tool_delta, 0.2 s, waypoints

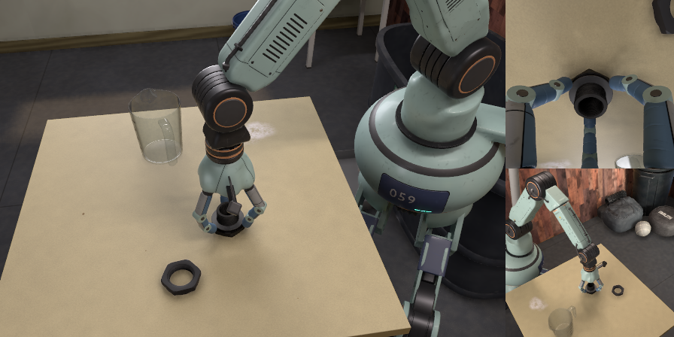R -47 626 575, 0 100 2, -94 -1 33, 55, tips 0 -34 146, 32 18 146, -32 18 146. Camera 1429, 0 67 75, 100 1 0

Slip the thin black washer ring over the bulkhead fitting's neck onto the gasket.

R500500503500500500485t500503499i498498500m502498500
